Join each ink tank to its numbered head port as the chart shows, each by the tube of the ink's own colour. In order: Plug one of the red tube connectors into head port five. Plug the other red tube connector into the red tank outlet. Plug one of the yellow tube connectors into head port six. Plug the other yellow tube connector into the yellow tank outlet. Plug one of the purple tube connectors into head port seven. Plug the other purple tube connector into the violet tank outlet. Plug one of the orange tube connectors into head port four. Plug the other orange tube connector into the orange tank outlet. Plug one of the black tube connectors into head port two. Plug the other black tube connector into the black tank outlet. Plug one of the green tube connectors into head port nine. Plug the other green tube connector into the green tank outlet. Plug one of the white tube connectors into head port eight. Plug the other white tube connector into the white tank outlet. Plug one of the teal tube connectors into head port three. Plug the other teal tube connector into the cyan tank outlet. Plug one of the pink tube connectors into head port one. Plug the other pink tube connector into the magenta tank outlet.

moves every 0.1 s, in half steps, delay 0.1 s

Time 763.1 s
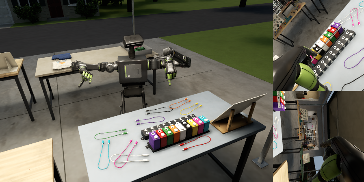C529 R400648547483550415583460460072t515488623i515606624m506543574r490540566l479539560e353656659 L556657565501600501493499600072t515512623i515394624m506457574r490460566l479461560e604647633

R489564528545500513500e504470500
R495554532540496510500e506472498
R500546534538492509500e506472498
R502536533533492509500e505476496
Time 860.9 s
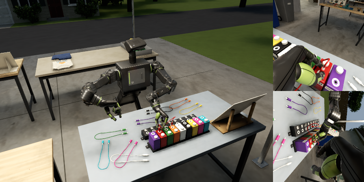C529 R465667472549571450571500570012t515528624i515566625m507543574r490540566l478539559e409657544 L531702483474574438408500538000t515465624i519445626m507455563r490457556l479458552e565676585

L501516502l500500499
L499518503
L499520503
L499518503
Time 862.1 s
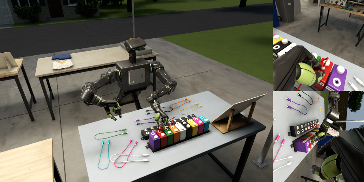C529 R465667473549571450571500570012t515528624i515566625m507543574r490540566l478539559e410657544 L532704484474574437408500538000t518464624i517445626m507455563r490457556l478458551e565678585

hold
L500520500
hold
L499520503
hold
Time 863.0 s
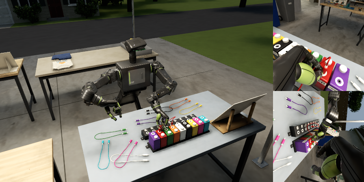C529 R465667472549571450571500570012t515528624i515566625m507543574r490540566l478539559e410657544 L532705484475575439407500538000t513459622i517451624m507455563r490457556l478458551e565678585

Lm500502509r500502508l501502507
Lt503497500i501503499m500501508r500501507l501502506
Lt503496499m500500502r500500501l500500501
hold
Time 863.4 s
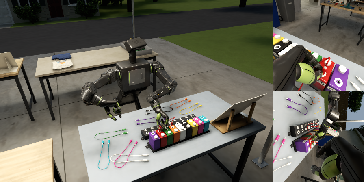C529 R465667472549571450571500570012t515528624i515566625m507543574r490540566l478539559e410657544 L532705484475575439407500538000t512459623i517448625m507457572r490459565l479461558e565678585

Lt503500500i500501499
Lt503507501i499494500m500500501r500500501l500500501
Lt503511501i498489500m500500502r500500502
Lt503512502i498489501
Lt503509501i499491501l500500501
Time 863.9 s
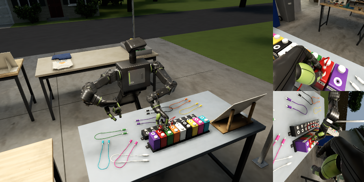C529 R465668472549571450572500570012t515528624i515566625m507543574r490540566l478539559e409657544 L532704484474575439408500538000t513464624i516442625m507457574r490459565l479461559e565678585

Lt501503500i499494500
hold
Lt499499500
hold
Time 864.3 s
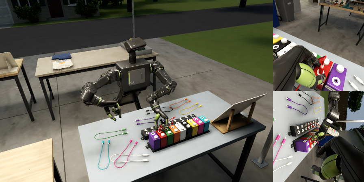C529 R464668472549571450572500570012t515528624i515566625m507543574r490540566l478539559e409657544 L531704483474575439408500538011t516471624i515434625m507457575r490459566l478461560e565678585

L501496502i500499501
L496488500i500500501e492486495
L492480497e489476493
L496482500i500501500
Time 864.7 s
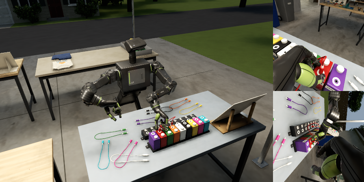C529 R465668472549571450572500570012t515528624i515566625m507543574r490540566l478539559e409657544 L531704483474575439408500538011t515471624i515433626m507457575r490459566l478461560e565677585

L499492503i500502500
hold
Li500502500
hold
Lt501495500i501507500
L503498503
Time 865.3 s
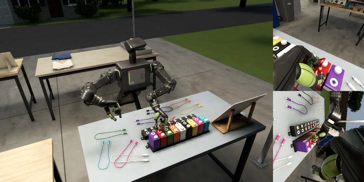C529 R465668472549571450571500570012t515528624i515566625m507543574r490540566l478539559e409657544 L530702483474575439408500538010t515471624i515435626m507457575r490459566l478461560e564674584

L508500503t500495500i501507500
Lt500495500i500502499
Lt500492498i501510497m500500499
Lt502475490i504526489m500500497r500500498l501500498
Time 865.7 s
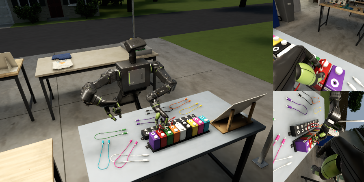C529 R465668472549571450571500570012t515528624i515566625m507543574r490540566l478539559e409657544 L531702483474575439408500538002t515467625i516441626m507457575r490459566l478461560e565675585

L501500504t504462480i508539478r500500497
L500504504t506458476i509542473m500500497l501500497
L500508506i508542472m500500497r500500497
L500514506m500500497r500500497l501500497
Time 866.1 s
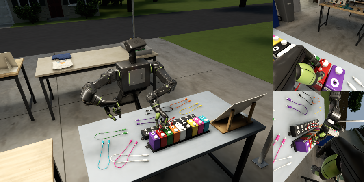C529 R465668472549571450571500570012t515528624i515566625m507543574r490540566l478539559e409657544 L531702483474574438408500538000t515463624i517443626m507457571r490459563l479461557e565675585

L500520504m500500497r500500497
L500524504i509544472m500500497r500500497l500500498
L497526503m500500497r500500497l500500498
hold
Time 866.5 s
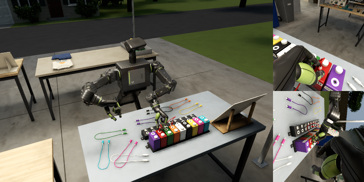C529 R465667473549571450571500570012t515528624i515566625m507543574r490540566l478539559e409657544 L531703483474574437408501538000t517461623i516441626m507457568r490460560l479461554e565676585

Lm500500497r499499498l500499498
L499522503
hold
L501522504m500499499r500499499l500499499
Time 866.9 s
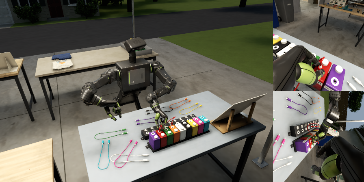C529 R465667472549571450571500570012t515528624i515566625m507543574r490540566l478539559e410657544 L530703483475574437408501538000t518460623i516440626m507456564r490459557l479460552e565676585

hold
L502516506
Lm500499499r500499499l500499499
hold
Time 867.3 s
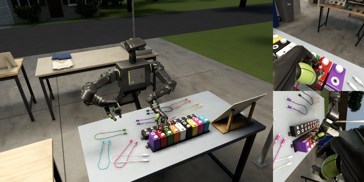C529 R465668472549571450571500570012t515528624i515566625m507543574r490540566l478539559e410657544 L530704483474574437408501539000t518460623i516440626m507456563r490458557l478459551e565677585

hold
L501506504
L500496504
L500496504
hold
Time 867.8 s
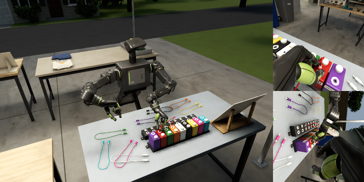C529 R465668472549571450571500570012t515528624i515566625m507543574r490540566l478539559e410657544 L530704483474574438408500538000t518460623i516440627m507455562r490458556l478458550e565676585

hold
L498500505e497490497
L496504506e497490497
L496508506e494494496
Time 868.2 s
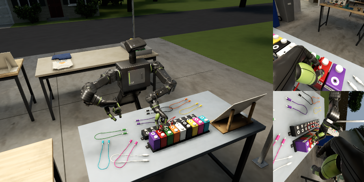C529 R465668472549571450571500570012t515528624i515566625m507543574r490540566l478539559e409657544 L530704483475574438408500538000t517460623i516439627m507455562r490458556l478458550e565675585

L497510503e495494498
L497512503
L498514505
hold
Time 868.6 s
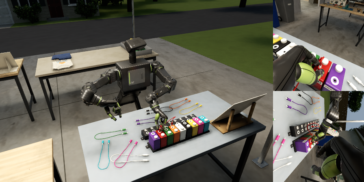C529 R465667472549571450571500570012t515528624i515566625m507543574r490540566l478539559e409657544 L530704483475574438408501538000t517459622i516439627m507455562r490458556l478458550e565673585

hold
L497504503
L497496503
L496494506
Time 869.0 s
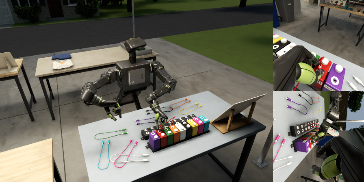C529 R465668472549571450571500570012t515528624i515566625m507543574r490540566l478539559e409657544 L530704483475574438408501538000t517459622i516439627m507455562r490458556l478458550e565673585

L496496506
hold
hold
Lt504465480i509545473r500499500
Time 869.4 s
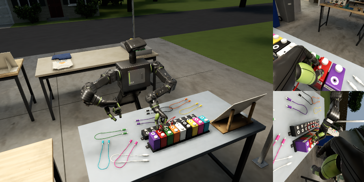C529 R465668472549571450571500570012t515528624i515566625m507543574r490540566l478539559e409657544 L530704483475575438408500538000t516459622i516439627m507455562r490458556l478458550e565673584

Lt503475488i507537481m500500502r500500502l500501501
Lt500496498i502515494m500502507r500502506l501501503
Lt499511501i499497498m499501507l501502508
Lt499513501i499494499m499501508r500502507l501502505
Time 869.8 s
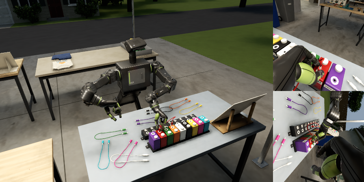C529 R465668472549571450571500570012t515528624i515566625m507543574r490540566l478539559e409657544 L530704483475575438408500538000t515462623i516439626m507456567r490459560l478459553e565673584

Lt499513501i499493499l500501502
Lt500506501m500501504r500500502l500500502
Li500497500m500500502r500500502l500500502
Lt501499500i500499500
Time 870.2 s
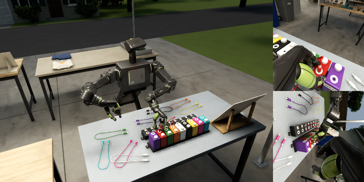C529 R464667472549571450572500570012t515528624i515566625m507543574r490540566l478539559e409657544 L529704484474575439408500538014t515474624i515432625m506457574r490460565l479461558e565673584

Lt500499500l500500501
Lt500499500
hold
L504494505i499501501
L508486514500502500500
L510474526500504500500
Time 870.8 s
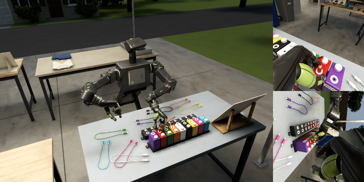C529 R465668472549571450571500570012t515528624i515566625m507543574r490540566l478539559e409657544 L530703484474575439408500538013t515473624i515432625m506457574r490460566l478461559e565673585

L509464540506508498500i500501500
L504458545513510495500
L495456549520514490500e517462504
L490460553527516486500e508456499
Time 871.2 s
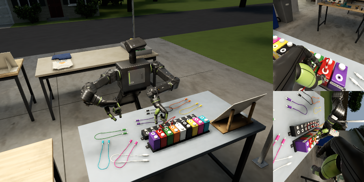C529 R465667472549571450571500570012t515528624i515566625m507543574r490540566l478539559e409657544 L531697491473578443410500543013t515473624i515433626m506457574r490460566l478461559e572670587

L507470557529514485500e513462506
Re504496499 L527480560530512484500
L554494563528512483500
L572504565524510484500
